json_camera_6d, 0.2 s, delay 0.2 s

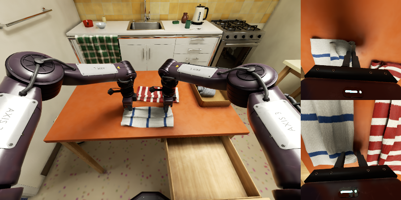R 94 49 725, 0 69 72, 0 -72 69, 37. L -122 50 723, 0 69 73, 0 -73 69, 6. Base. Head 0 46. Camera 1411, 0 -69 -72
{"right": {"position": [0.094, 0.049, 0.725], "rotation": [-1.000, -0.003, -0.002, 0.001, -0.724, 0.690], "gripper": 0.037}, "left": {"position": [-0.122, 0.050, 0.723], "rotation": [-1.000, 0.002, -0.003, -0.003, -0.726, 0.688], "gripper": 0.006}, "base": [0.000, 0.000, 0.000], "head": [0.000, 0.800]}

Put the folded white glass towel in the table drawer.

{"right": {"position": [0.094, 0.047, 0.724], "rotation": [-1.000, -0.002, -0.001, 0.001, -0.722, 0.692], "gripper": 0.040}, "left": {"position": [-0.123, 0.054, 0.726], "rotation": [-1.000, 0.003, -0.002, -0.003, -0.719, 0.696], "gripper": 0.000}, "base": [0.000, 0.000, 0.000], "head": [0.000, 0.800]}
